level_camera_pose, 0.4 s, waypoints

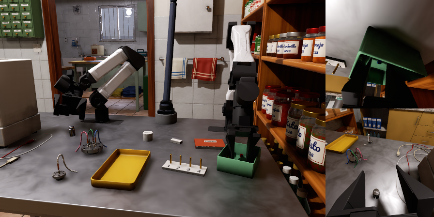R -370 220 931, 6 34 -94, -96 -22 -14, 75. L 229 324 686, -10 89 -44, 98 1 -21, 36. Camera 342, 0 24 97, 100 0 0
R408555483506534406404478486075 L557581422490589456598501479036

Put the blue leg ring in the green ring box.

L557570422490589456598501479036
